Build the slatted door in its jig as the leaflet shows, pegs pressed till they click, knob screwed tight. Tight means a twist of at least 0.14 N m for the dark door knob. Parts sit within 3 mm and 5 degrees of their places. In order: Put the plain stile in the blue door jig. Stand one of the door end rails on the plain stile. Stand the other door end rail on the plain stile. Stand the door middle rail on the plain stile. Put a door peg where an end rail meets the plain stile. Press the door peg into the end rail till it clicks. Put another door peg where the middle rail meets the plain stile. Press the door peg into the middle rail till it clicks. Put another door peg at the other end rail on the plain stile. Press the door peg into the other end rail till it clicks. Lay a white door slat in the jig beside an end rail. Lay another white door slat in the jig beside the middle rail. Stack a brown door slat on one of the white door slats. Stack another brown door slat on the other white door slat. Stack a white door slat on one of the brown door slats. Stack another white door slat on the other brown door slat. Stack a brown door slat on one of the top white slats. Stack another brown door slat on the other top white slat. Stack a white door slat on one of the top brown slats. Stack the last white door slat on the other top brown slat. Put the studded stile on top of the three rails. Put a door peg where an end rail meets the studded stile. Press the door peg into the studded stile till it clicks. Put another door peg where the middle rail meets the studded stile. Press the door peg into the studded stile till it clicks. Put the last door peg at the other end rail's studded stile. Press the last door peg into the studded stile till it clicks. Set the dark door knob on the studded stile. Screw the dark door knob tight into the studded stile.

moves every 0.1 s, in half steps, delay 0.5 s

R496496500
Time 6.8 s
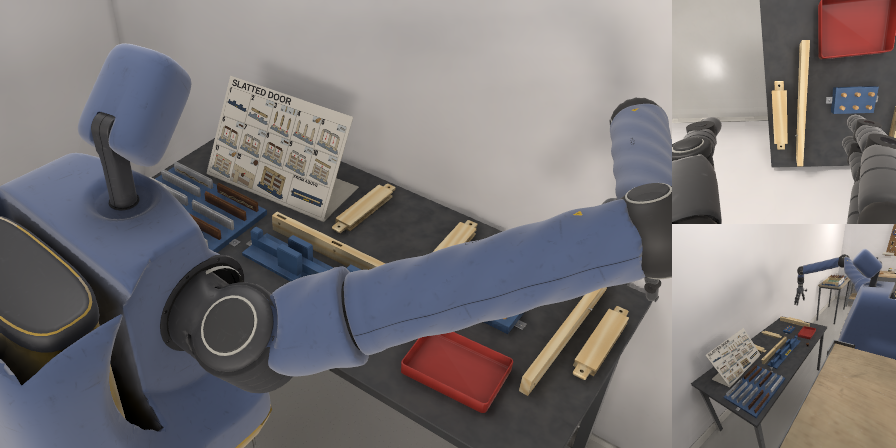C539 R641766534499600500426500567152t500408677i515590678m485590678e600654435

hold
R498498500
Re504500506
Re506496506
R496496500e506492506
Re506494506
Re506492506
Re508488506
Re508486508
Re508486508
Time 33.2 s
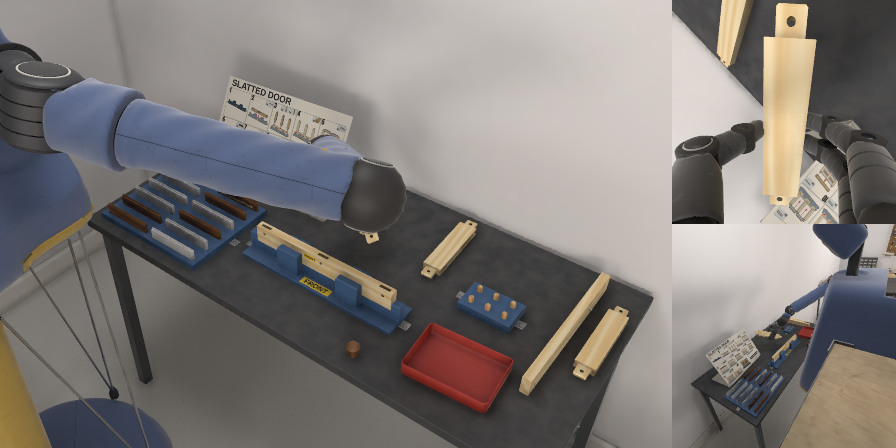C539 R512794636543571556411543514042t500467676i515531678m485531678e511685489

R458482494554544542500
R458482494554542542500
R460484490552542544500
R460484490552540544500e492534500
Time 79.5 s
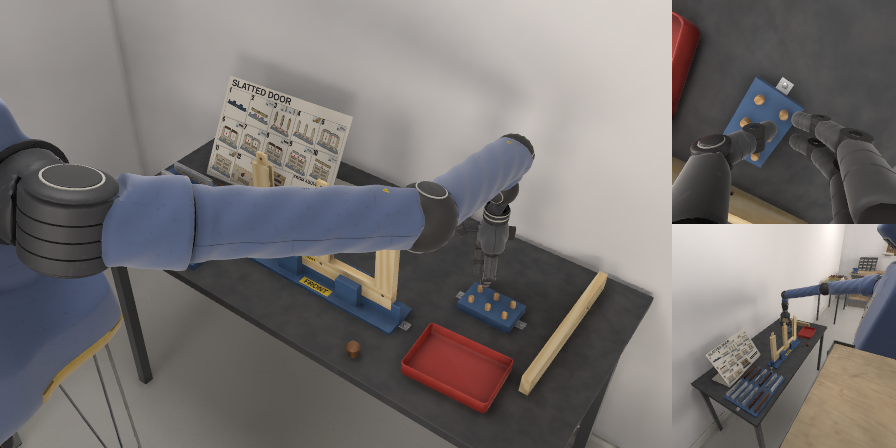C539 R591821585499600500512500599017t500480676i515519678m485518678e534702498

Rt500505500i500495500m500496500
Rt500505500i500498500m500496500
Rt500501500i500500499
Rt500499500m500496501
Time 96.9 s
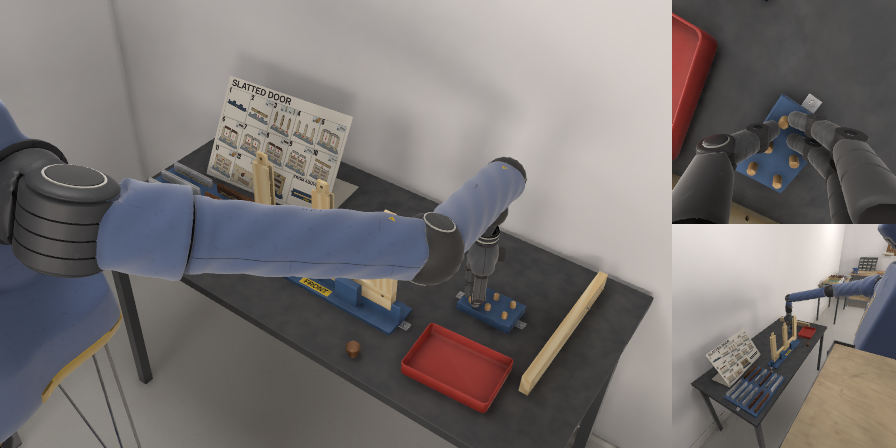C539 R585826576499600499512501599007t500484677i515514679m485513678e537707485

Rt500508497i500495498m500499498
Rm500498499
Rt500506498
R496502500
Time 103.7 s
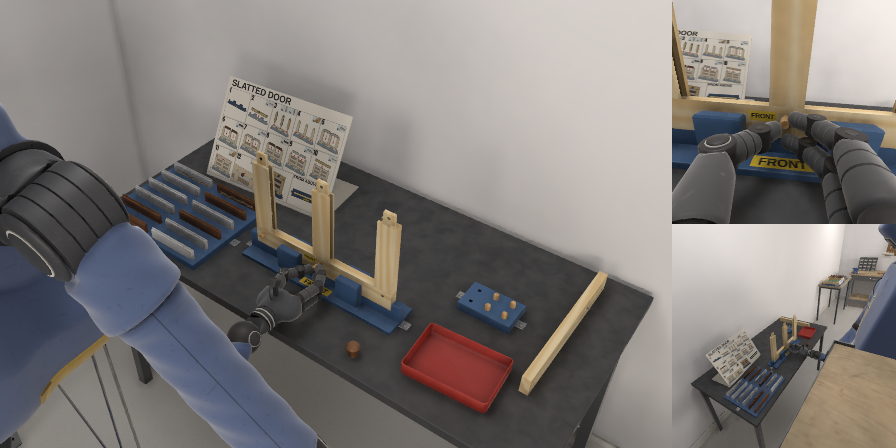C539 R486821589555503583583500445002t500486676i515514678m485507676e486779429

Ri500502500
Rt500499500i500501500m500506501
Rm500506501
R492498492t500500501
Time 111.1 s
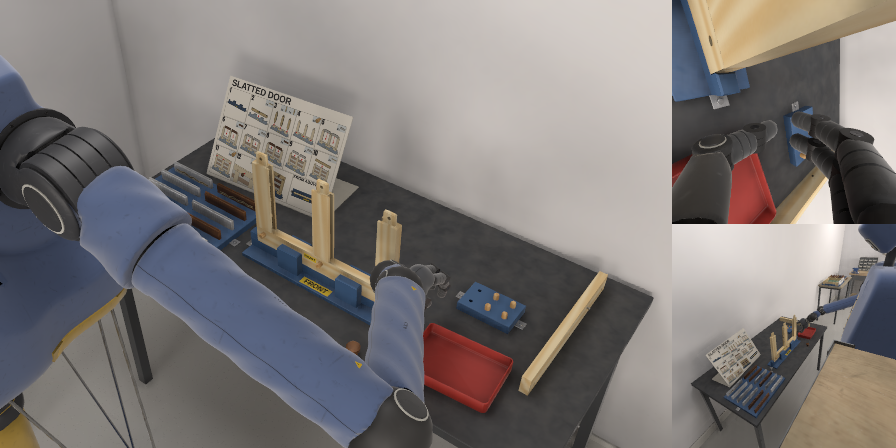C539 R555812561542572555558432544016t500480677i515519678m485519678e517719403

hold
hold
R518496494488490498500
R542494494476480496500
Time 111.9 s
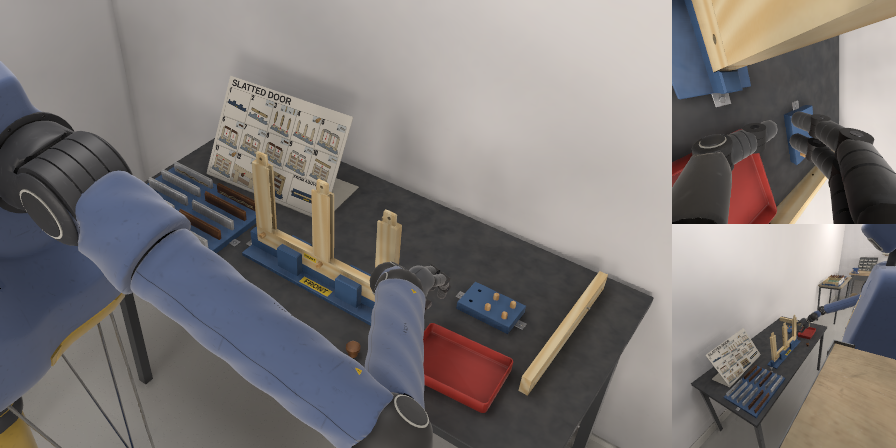C539 R556812559541573554557433547016t500480677i515519678m485519678e518719404

R554490526470478506500
R552492530470480508500
R550492532470480510500
R548492534472482510500
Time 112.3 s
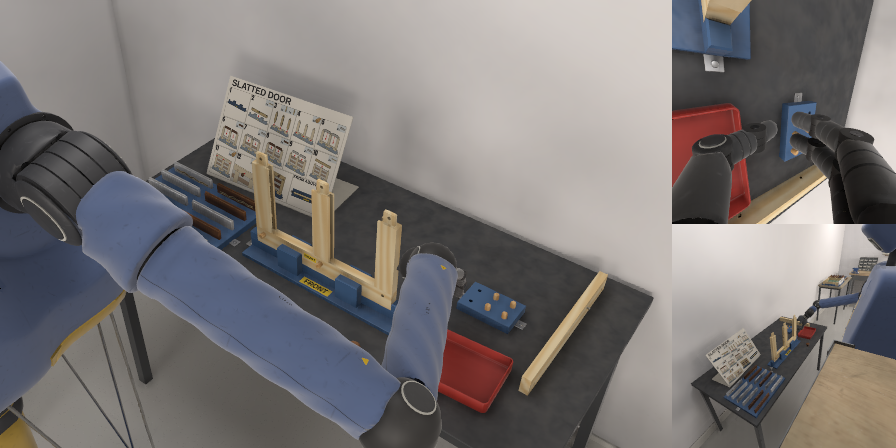C539 R568811561533583545546445569016t500480677i515519678m485519678e522721414

R546490532474482508500
R542492528476482508500
R540492524478484510500
R538492524478484510500
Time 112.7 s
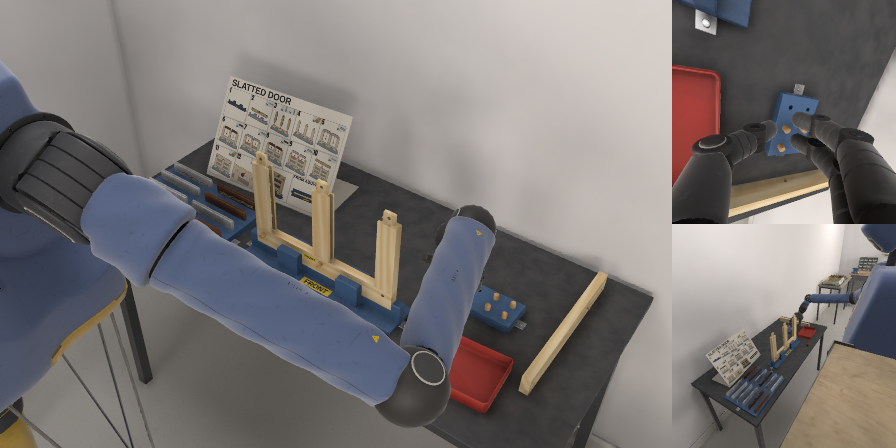C539 R578811565524591533538460583016t500480677i515519678m485519678e527724429

R538494526478484510500e518468622
R536498526480484510500e520452622
R536502526480484510500e516440624
R536508524482484508500e510440630
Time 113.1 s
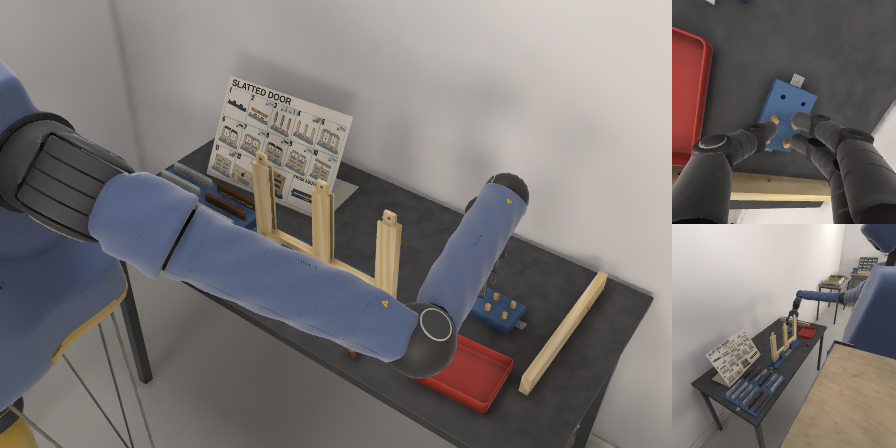C539 R589811571512597519527479594016t500480677i515519678m485519678e533724457

R526512516486490506500e502452606
R512518506e498474560
R500516498e498490522
hold
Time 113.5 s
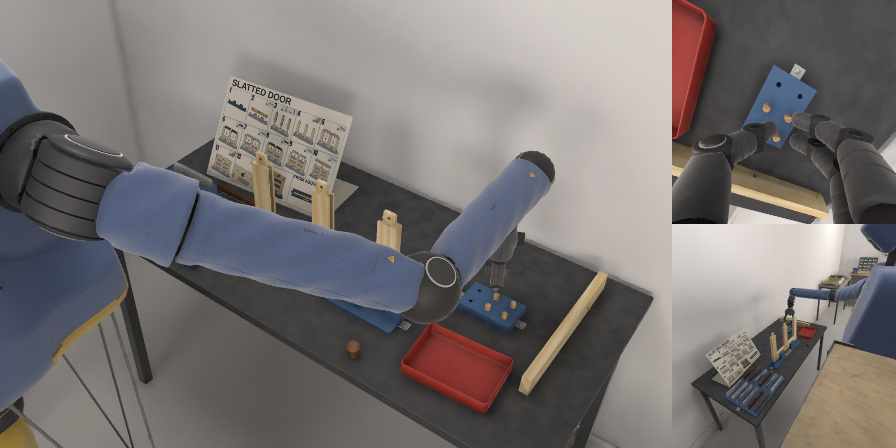C539 R596811576504600508518492598016t500480677i515519678m485519678e535719475

hold
hold
hold
hold
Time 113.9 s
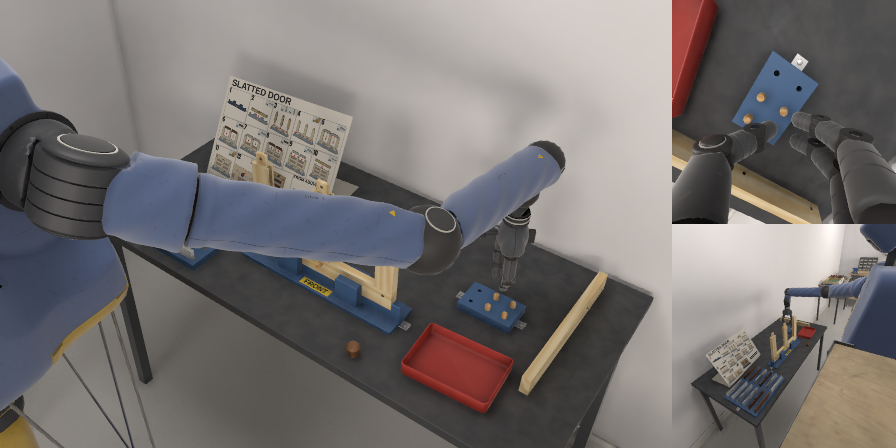C539 R601815578499600500512500599016t500480677i515519678m485519678e537709493

hold
R498494500
hold
hold
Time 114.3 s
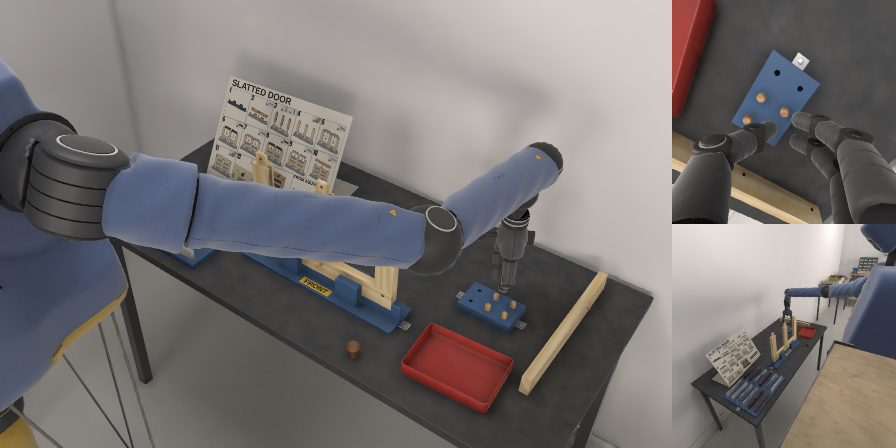C539 R601816578500600500512500599016t500480677i515519678m485519678e537708493

R496496500
hold
R496502500
R494520498500498500500e496502518
R492536496e496502522
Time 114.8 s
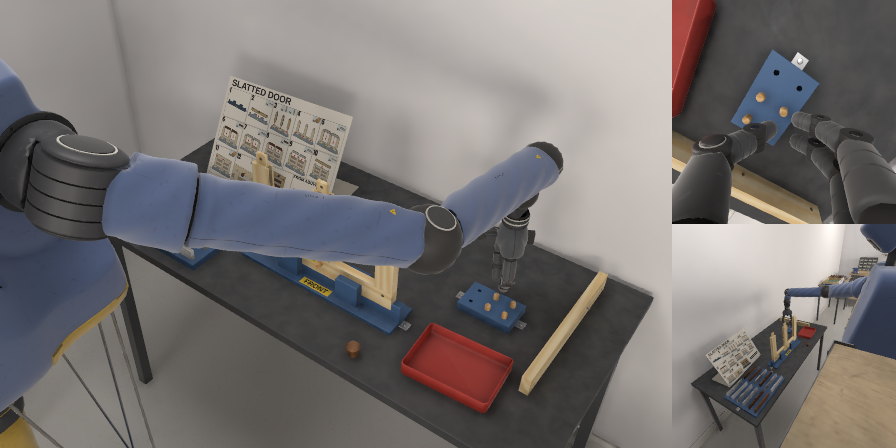C539 R601816579500600500512500599016t500480677i515519678m485519678e537708493

R496538498
R496532500
R496528500
R496520498t500506500i500495500m500495500
R496508498
Rm500495500
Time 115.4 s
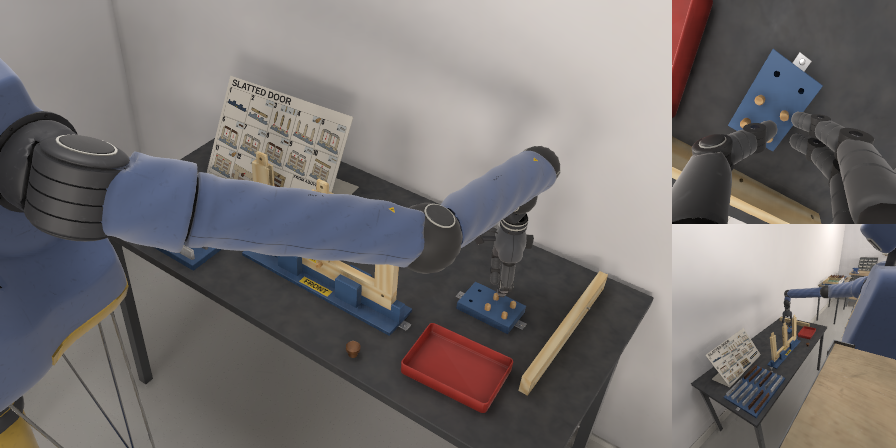C539 R600820578499600500511500599016t500480677i515519678m485519678e537708494

Rt500506500i500495500m500495500
Rt500501499i500499500m500495500
Rm500495500
Rt500501499i500500499m500495500
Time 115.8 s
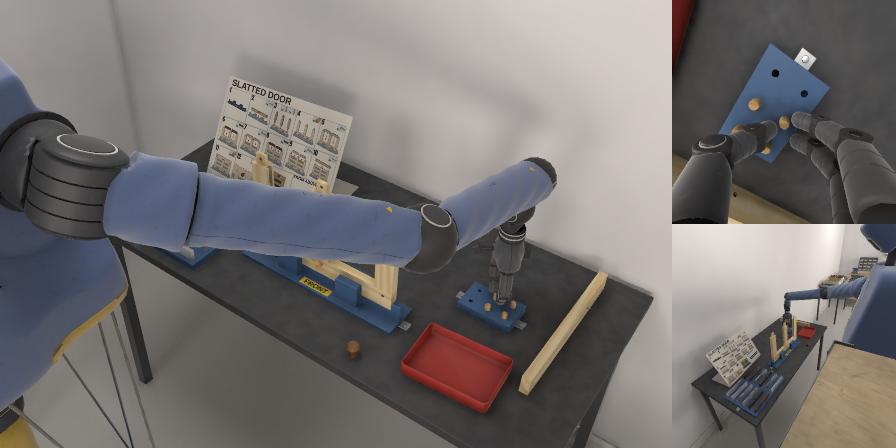C539 R600826578499600500511500599013t500482677i515517678m485517678e536711496

Rt500505499i500497499m500499499
Rt500508498i500495499m500499499
Rt500509497m500499498
Rt500507498i500494498
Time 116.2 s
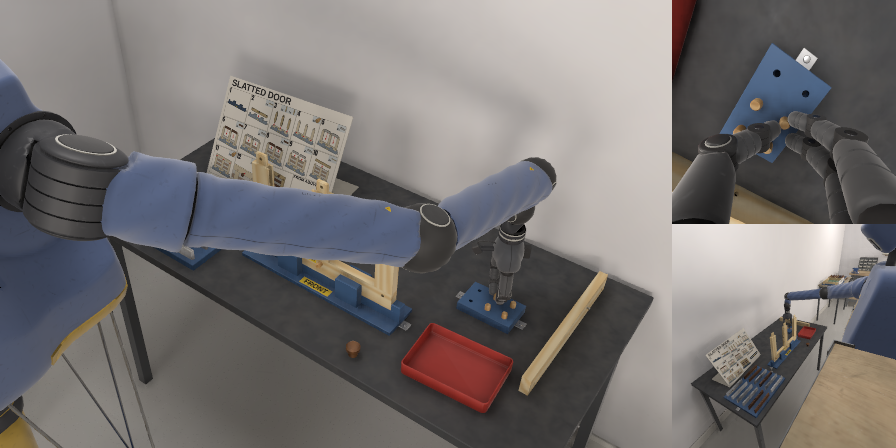C539 R600826578499600499511501599006t500484677i515514679m485511678e536711497

hold
hold
R496494500
R496486500
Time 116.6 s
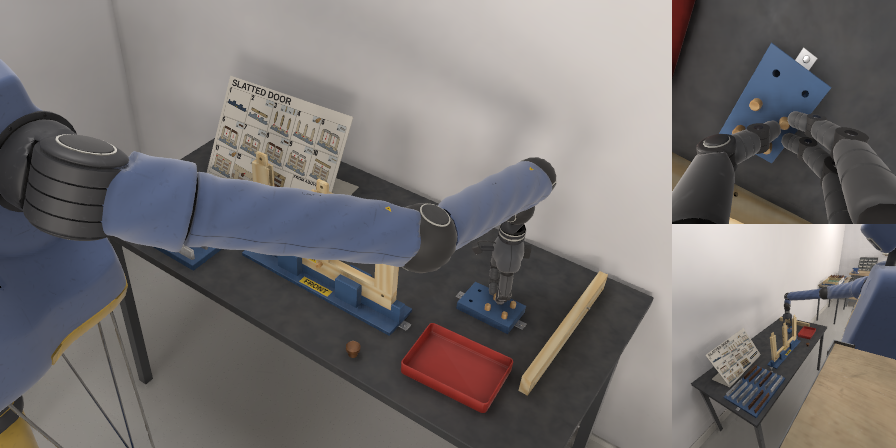C539 R600826578499600499511501599003t500486676i515514678m485508677e536711497

R496476498
R496468498
R496454498
R492444498502504498500e514466484
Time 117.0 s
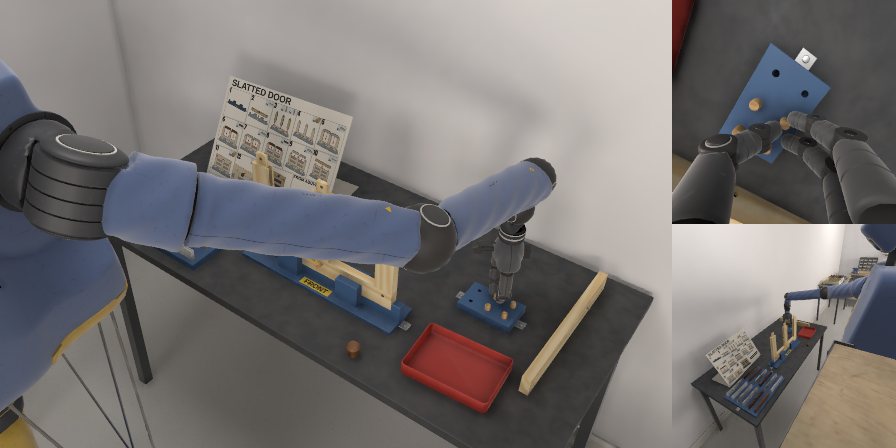C539 R600826578499600500511500599002t500486676i515514678m485507676e536711496

R478450488508514494500
R462462478516524490500
R450474470522530490500e502522368
R444482468528538488500
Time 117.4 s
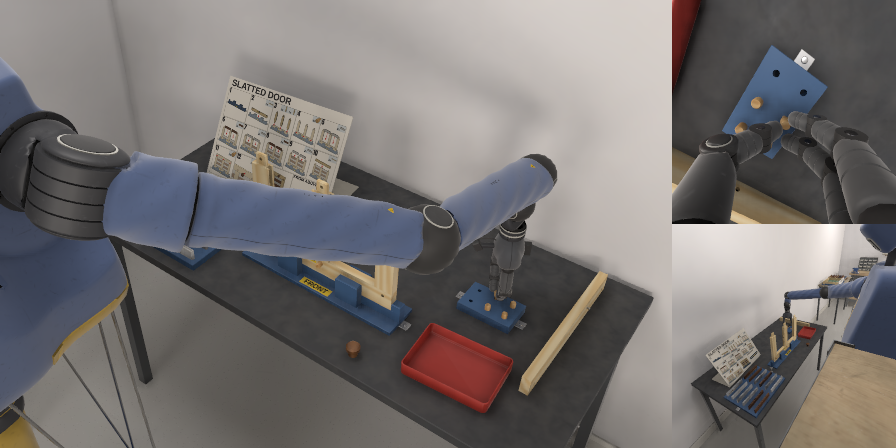C539 R600822578500600500511500599001t500487676i515514678m485507676e537709494

R436490466532542488500
R430494464536544490500
R428496464540544492500
R426498462544546492500
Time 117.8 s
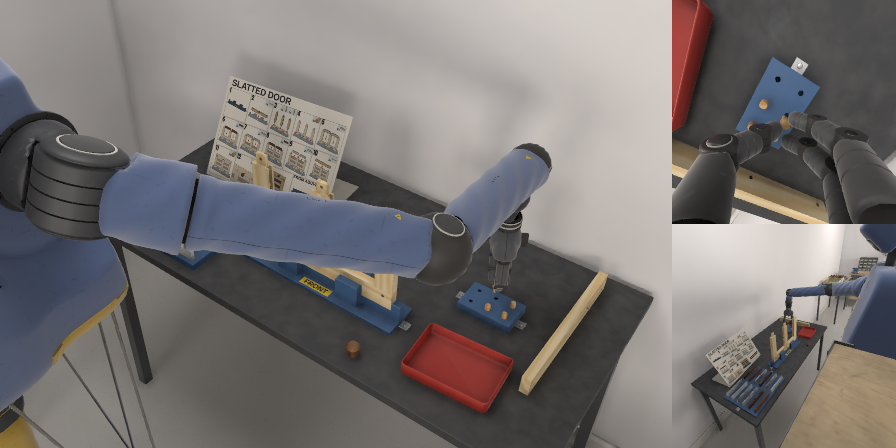C539 R595813575506600507522492597001t500487676i515515678m485507676e540706472

R424496462546544496500
R424496464546542498500
R428496466548540498500
R430500466548536500500
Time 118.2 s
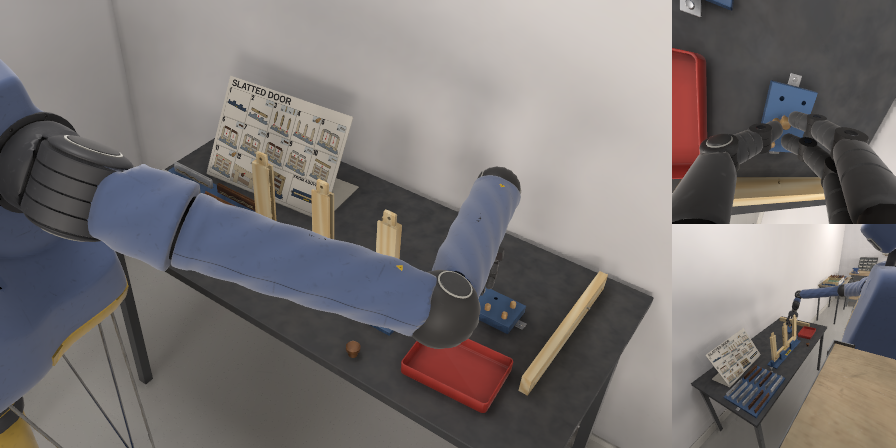C539 R583812569519595524548469582001t500487676i515515678m485507676e537708441

R432498466550534502500
R432498468550532504500
R432502466550530506500e476492452
R434502468550526506500
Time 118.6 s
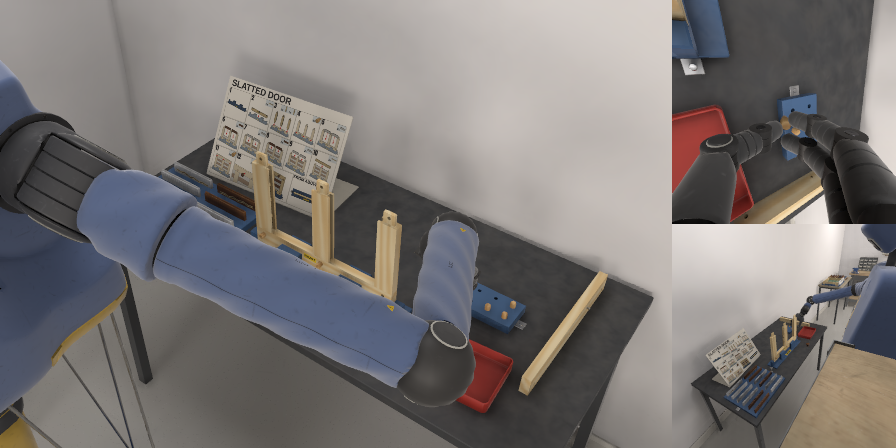C539 R568811562533584543568447551001t500487676i515515678m485507676e530704417

R436502468550526506500t500504498i500492497
R430508472554526508500
R428512474558524510500
R422518478562524512500
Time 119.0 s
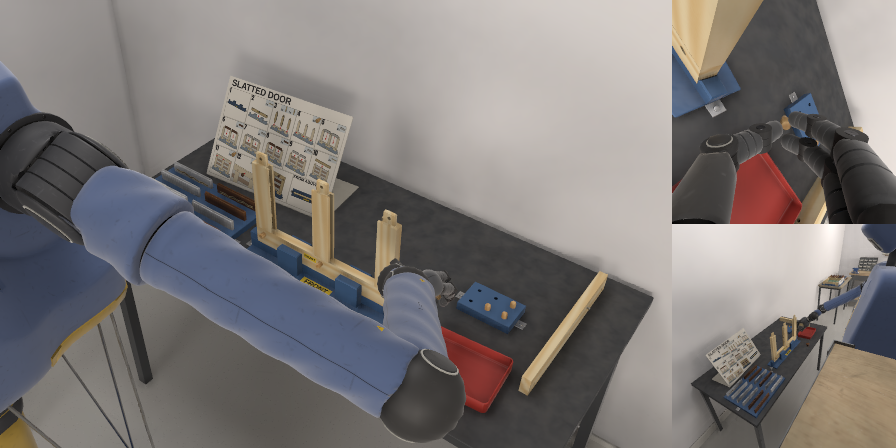C539 R554811556544568559578439513001t500487676i515515678m485507676e525701404

R416524484568522514500
R412532494572520516500
R418538504572516518500e414656522
R432536518564510516500e420640534
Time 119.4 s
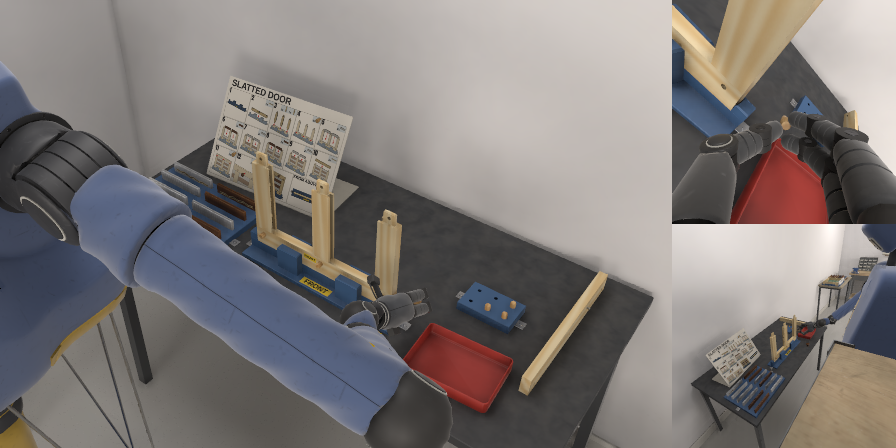C539 R541811551551549571581446478002t500487676i515514678m485507676e519709399

R458530532550506510500
R484520538532504506500
R504508534
R512500524504502500500
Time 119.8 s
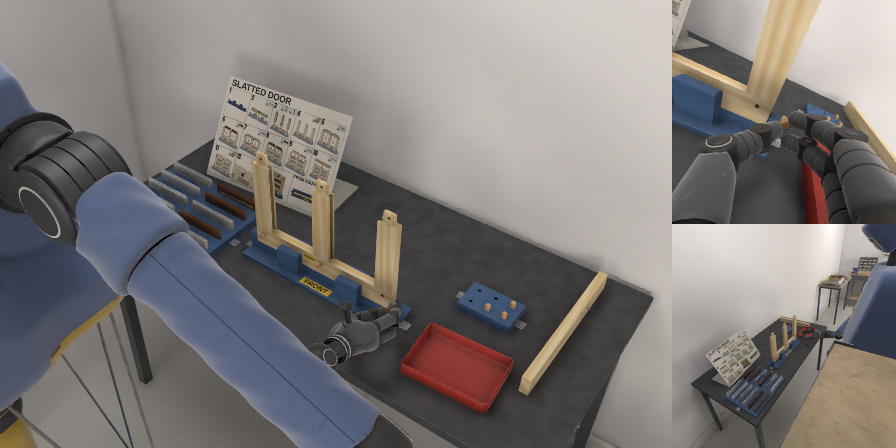C539 R525815549557520579582476447002t500487676i515514678m485507676e505736400

hold
hold
hold
R498498500
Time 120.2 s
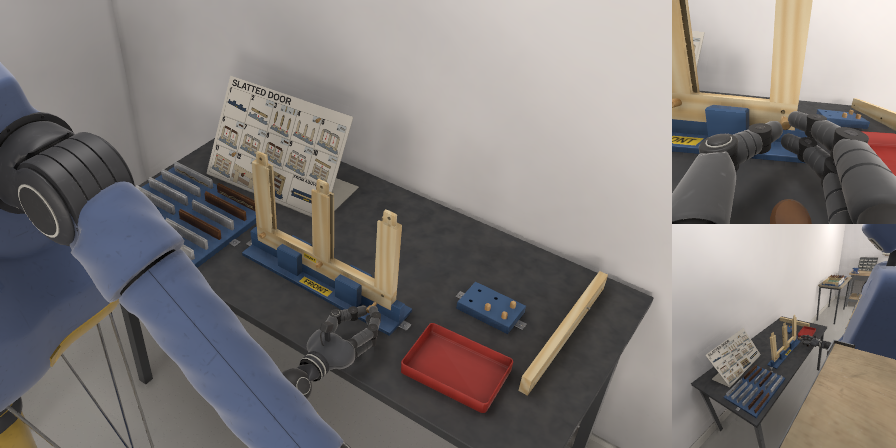C539 R518820555559501580580500441002t500487676i515514678m485507676e496753407

hold
hold
R498498500
hold
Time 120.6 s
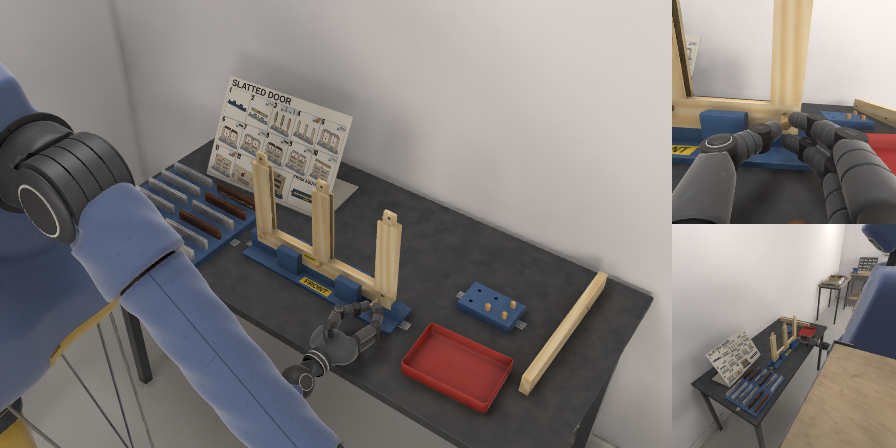C539 R519820557560500580580500440002t500487676i515514678m485507676e496754408

R498498500
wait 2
R500498504502504500500
R502498508504508498500
R500498510504510496500
R500498508504510496500
R500498506
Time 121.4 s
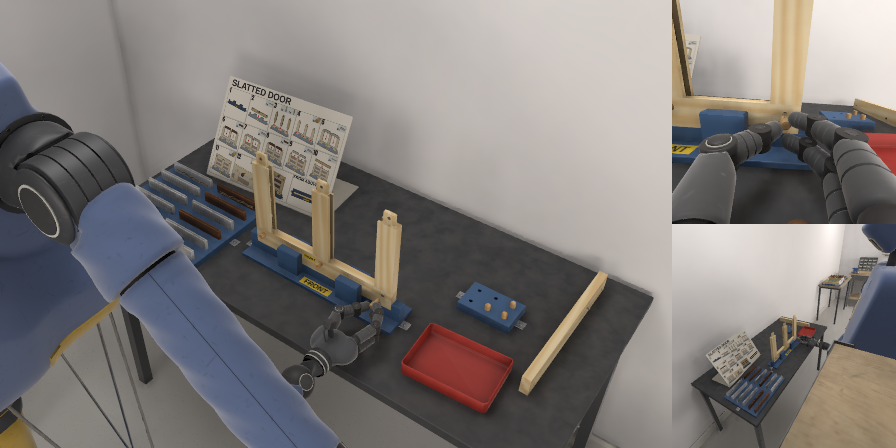C539 R520821557560500580580500440002t500487676i515514678m485507676e496754408

hold
hold
hold
R500496502
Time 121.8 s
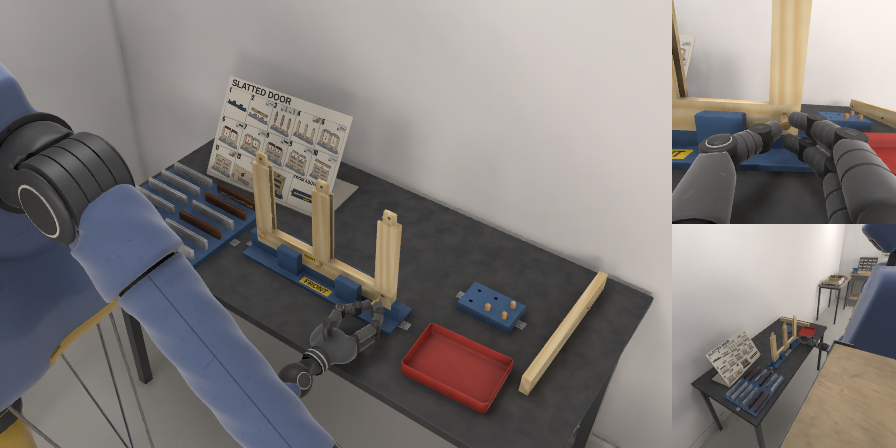C539 R520821559564497577577500436002t500487676i515514678m485507676e492759411

R504496506
R506496510
R506496510
R504496510
R502496508
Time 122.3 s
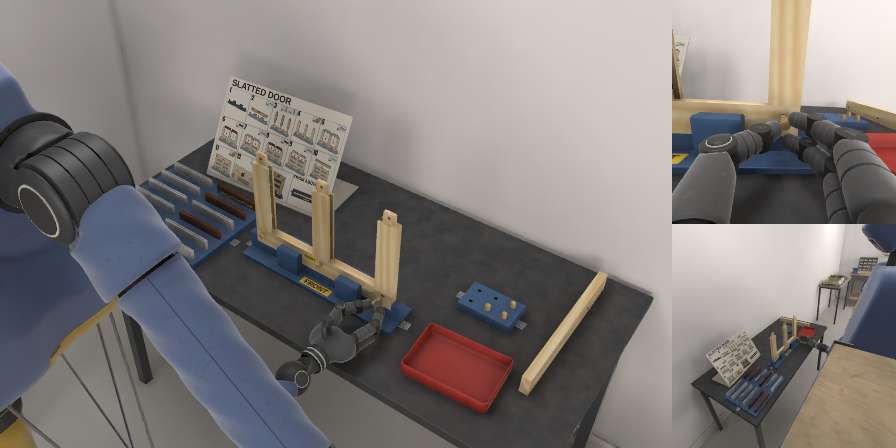C539 R521821559565497576576500435002t500487676i515514678m485507676e491760412

R500496506
hold
R500496502
hold
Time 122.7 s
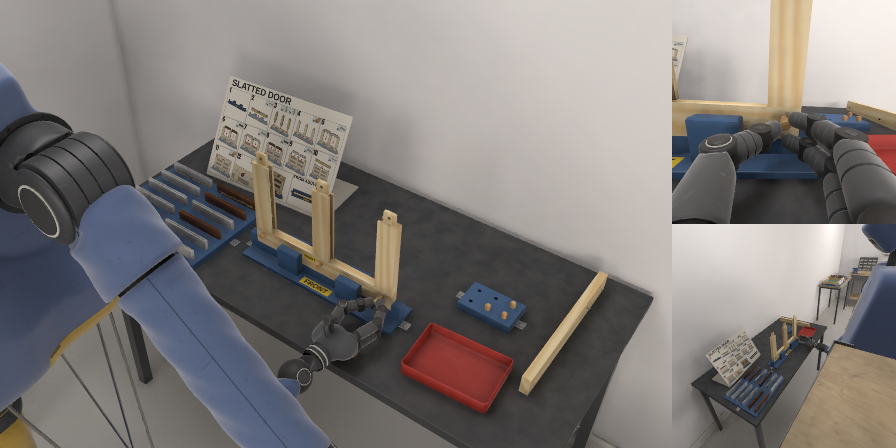C539 R522821561565497576576500435001t500487676i515514678m485507676e492761413

Rt500503499i500494497
Rt500501500i500498499
Rt500499500i500501500m500501500
Rt500498500i500502500m500503500
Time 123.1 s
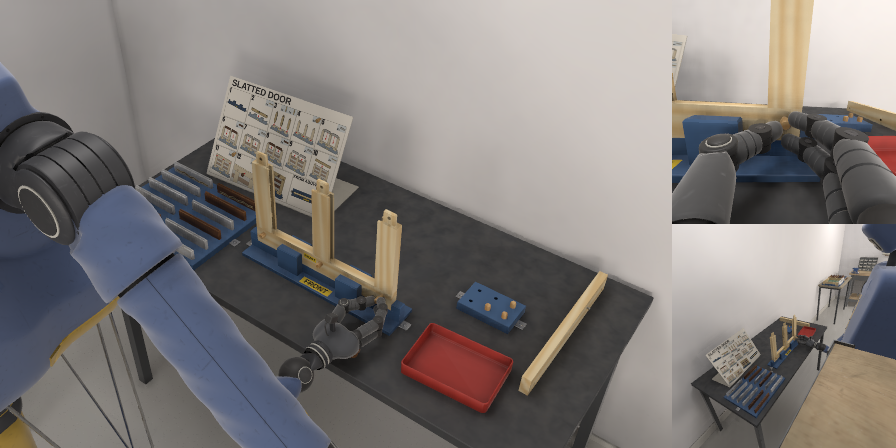C539 R523821562565496576576500435001t500487676i515514678m485507676e492761413

Rt500496500i500503500m500504500
Ri500503500m500504500
hold
Ri500501500m500504501
R496498498t500499500i500499500m500505501
